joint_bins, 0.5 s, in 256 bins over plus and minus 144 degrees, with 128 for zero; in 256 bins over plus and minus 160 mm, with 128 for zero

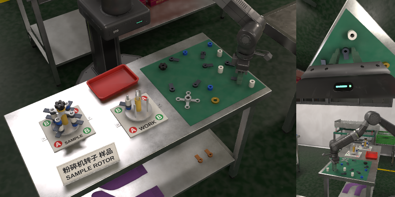R joints -25 71 49 0 60 163, 703 223 727, -1 0 -100, 66 -75 -1, 37. Torso joints 413. Base. Camera 1450 -664 1802, -59 35 -73, 54 84 -3

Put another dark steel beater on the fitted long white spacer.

128 128 128 128 128 128 40 128 128 128 128
